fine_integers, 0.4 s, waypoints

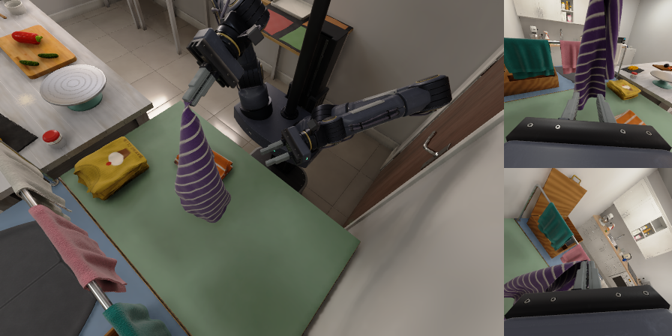R 561 55 1403, 93 16 -34, 37 -47 80, 2. L 406 166 1137, 86 -46 -22, -47 -88 0, 32. Base. Camera 773 366 1747, -43 -29 -86, -65 75 7
56107,5535,140252,18680,12492,14349,225,40585,16636,113677,21714,-5412,17440,3247,0,0,0

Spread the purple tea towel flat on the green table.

56121,5521,140272,18661,12496,14341,0,40577,16624,113683,21712,-5410,17440,3247,-7,-14,-1
